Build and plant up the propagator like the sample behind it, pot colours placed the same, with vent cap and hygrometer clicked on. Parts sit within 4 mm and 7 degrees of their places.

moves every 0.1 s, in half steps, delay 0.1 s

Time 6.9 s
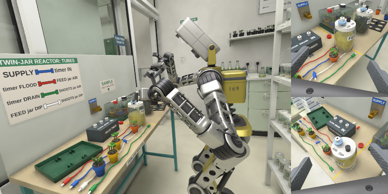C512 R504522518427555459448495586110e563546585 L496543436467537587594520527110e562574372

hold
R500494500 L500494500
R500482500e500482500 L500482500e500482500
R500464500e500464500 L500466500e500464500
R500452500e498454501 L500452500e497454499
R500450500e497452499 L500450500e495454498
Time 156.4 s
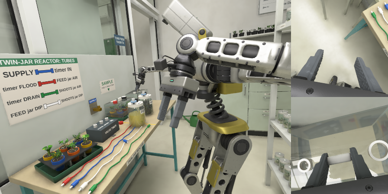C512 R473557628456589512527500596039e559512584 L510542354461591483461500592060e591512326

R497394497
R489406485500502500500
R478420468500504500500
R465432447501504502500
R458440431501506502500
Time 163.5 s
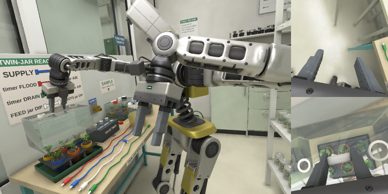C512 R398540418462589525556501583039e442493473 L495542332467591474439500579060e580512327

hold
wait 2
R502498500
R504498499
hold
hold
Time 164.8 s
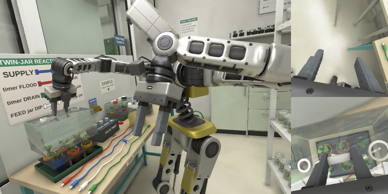C512 R401546416462589525555500583039e441497472 L496542332467591474439500579060e580512327

R502562500
R500552500
R500540500
R502522500
hold
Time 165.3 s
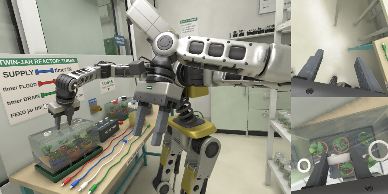C512 R401560416462589525555501583039e440503472 L495542332467591474439500579060e580512327

hold
hold
R500498500500500502500
R500500500502502502500
R500504500
R500508500500500500500
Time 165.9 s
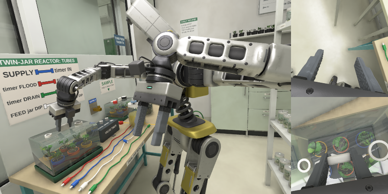C512 R401561416461589526556500583039e440504471 L495542332467591474439500579060e580512327

R500508500
R500508500
R500512500
R500516500
R498500500500500498500
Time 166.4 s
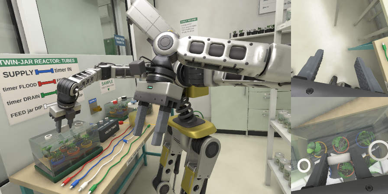C512 R402562416460588526556500583039e440504470 L496542332467591474439500579060e580512327

hold
hold
R502500502
hold
R502500500
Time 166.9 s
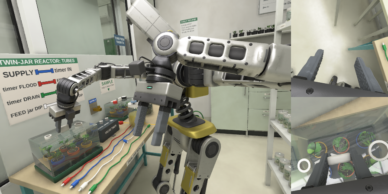C512 R401562416460588526556500583039e440504471 L495542332467591474439500579060e580512327

R502496500
R502480500
R500460500500500498500
R500450500
R500450502
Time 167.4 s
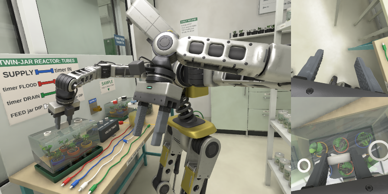C512 R401557416462589526556500583039e441502471 L495542332467591474439500579060e580512327

R500450500
R500448500
R498448502
R493454505
R484464512
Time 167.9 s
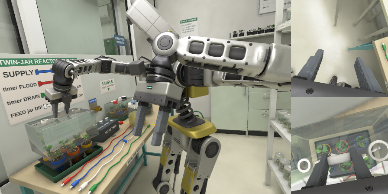C512 R401544416461588526556500583039e442496471 L495542332467591474439500579060e580512327

R478478515
R485488510
hold
hold
hold
